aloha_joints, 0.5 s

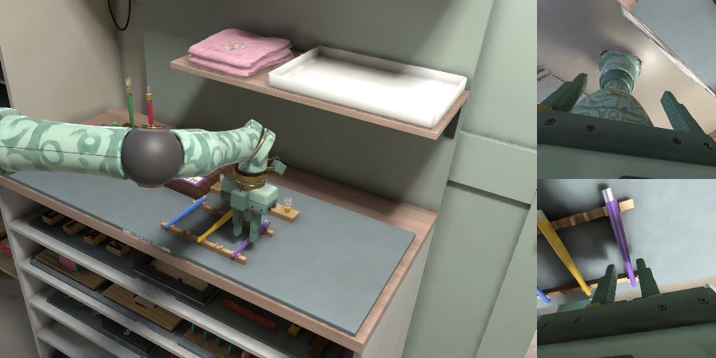R joints 74 101 -87 81 125 -90 -149, 269 -669 919, -8 3 -100, -42 -91 0, 30. L joints 132 13 -87 100 164 -116 128, 348 -1 1213, 0 0 -100, 0 -100 0, 110. Torso joints 325. Base. Camera -634 -789 1609, 85 7 -52, 11 -99 5
[2.307, 0.229, -1.513, 1.746, 2.861, -2.022, 2.233, 1.00, 1.284, 1.758, -1.514, 1.422, 2.175, -1.578, -2.598, 0.27, 0.325, 0.000, 0.000, 0.000]

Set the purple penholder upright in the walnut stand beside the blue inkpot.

[2.307, 0.230, -1.513, 1.746, 2.861, -2.022, 2.234, 1.00, 1.272, 1.565, -1.500, 1.144, 2.189, -1.591, -2.689, 0.27, 0.325, 0.000, 0.000, 0.000]
